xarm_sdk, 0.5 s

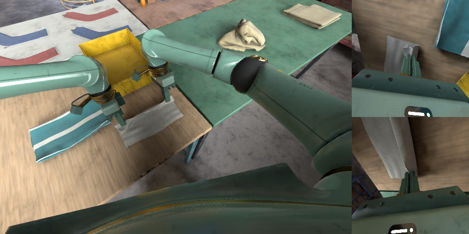R 505 -46 837, -25 -10 -96, 90 36 -27, 3. L 429 140 836, -25 -9 -96, 90 35 -27, 3. Base. Camera 159 -13 1289, 48 -10 -87, -20 -98 0
right.set_servo_cartesian([504.7, -45.9, 837.2, -164.6, -0.2, 111.7])
right.set_gripper_position(20)
left.set_servo_cartesian([429.1, 139.8, 836.1, -164.6, -0.1, 111.2])
left.set_gripper_position(20)
base.move(0.0, 0.0, 0.0)

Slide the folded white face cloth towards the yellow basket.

right.set_servo_cartesian([512.1, -43.5, 820.1, -163.0, -0.6, 111.6])
right.set_gripper_position(40)
left.set_servo_cartesian([435.0, 142.1, 819.6, -162.9, -0.4, 111.1])
left.set_gripper_position(42)
